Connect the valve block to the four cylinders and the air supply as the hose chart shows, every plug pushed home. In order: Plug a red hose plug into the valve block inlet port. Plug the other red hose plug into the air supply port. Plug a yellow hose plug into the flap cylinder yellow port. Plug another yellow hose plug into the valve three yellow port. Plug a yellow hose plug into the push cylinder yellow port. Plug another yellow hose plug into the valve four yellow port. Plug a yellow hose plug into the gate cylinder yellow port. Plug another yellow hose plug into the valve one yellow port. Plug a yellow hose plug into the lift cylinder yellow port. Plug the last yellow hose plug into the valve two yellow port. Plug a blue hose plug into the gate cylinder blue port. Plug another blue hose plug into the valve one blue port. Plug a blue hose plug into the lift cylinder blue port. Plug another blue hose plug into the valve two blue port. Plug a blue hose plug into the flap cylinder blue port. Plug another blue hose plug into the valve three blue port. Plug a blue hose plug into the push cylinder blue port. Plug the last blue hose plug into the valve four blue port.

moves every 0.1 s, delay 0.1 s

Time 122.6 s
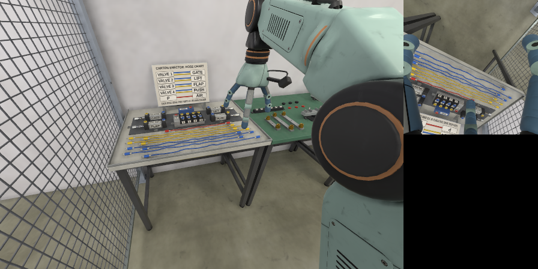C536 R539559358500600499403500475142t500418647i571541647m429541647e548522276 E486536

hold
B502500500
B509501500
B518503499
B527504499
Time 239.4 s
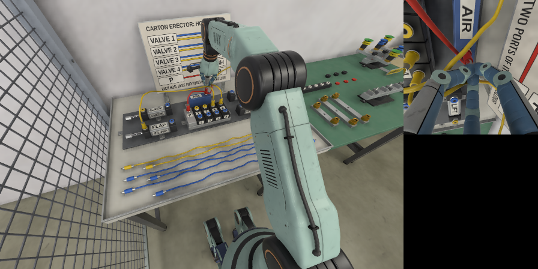C553 R508610410494598519514482597000t500500646i504508649m494508648e534543314 E483553

hold
R498516499i460472457
R498513499t500522483i466476467m532477469
R499507498t500504494i485487486m514488487
R499500497t500488500i504498496m496498497
R500492495t500485502i509501498m492500499
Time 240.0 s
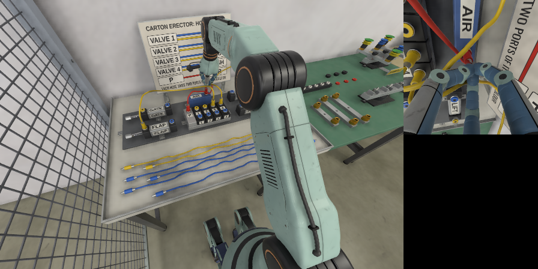C553 R508609409495598518514483598000t500498645i505508648m494507647e534543314 E483553

R500484493499500500500t500486502i510501499m491500500
R502475492t500489502i509500501m492500501
R503469491i503500501m494500501
R504465491
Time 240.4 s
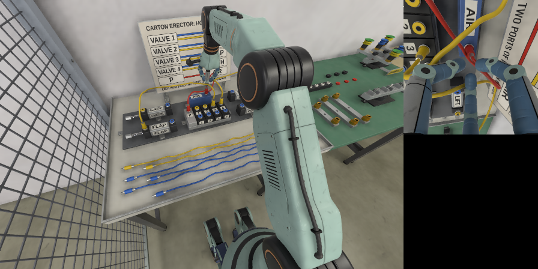C553 R509601406495598517514484598018t500482647i515508646m486508646e534541311 E483553

R503464490t500501500i498500500m498500500
R503463489t500504500
R503466490t500504499m502500500
R503472492m503500500
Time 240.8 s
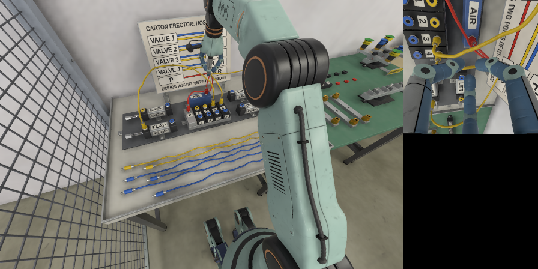C553 R510585401495598517514484598018t500483647i513508647m483508647e535536308 E483553

R502481494
R501490497t500501500
hold
hold
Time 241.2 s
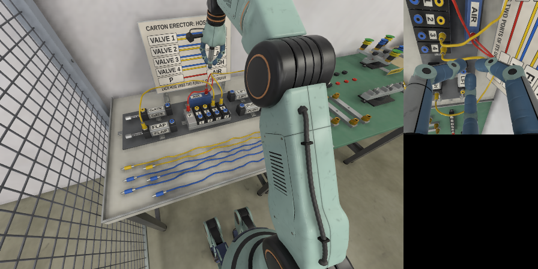C553 R511578399495598517514484598015t500484646i513508647m486508647e536535306 E483553

hold
R500500500
hold
hold
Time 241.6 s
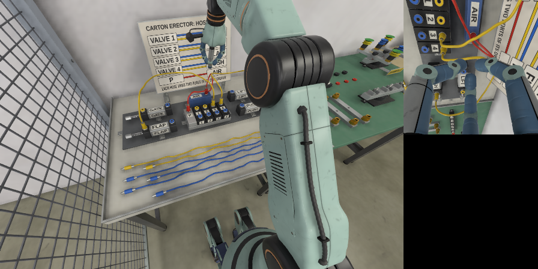C553 R511578399495598517514484598015t500485647i513508647m486508647e536535306 E483553

hold
hold
hold
hold
